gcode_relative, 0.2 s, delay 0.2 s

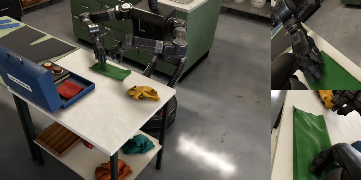R 457 -136 29, 0 0 -100, 46 89 0, 19, tips 15 30 124, 23 64 126, 6 64 125, -10 40 66, -21 39 59. L 486 22 117, -2 -8 -100, 19 98 -9, 36, tips 15 -21 125, 24 -72 125, 6 -72 125, -10 -40 66, -21 -39 60. Base. Camera 1655 989 1044, -65 -45 -61, -59 81 3

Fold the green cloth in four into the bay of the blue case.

T1 G91 G1 X0.1 Y-0.1 Z-3.0 A0.0 B0.0 C0.0 S20.1
T2 G91 G1 X1.0 Y-1.2 Z-0.5 A0.3 B0.3 C0.7 S36.0
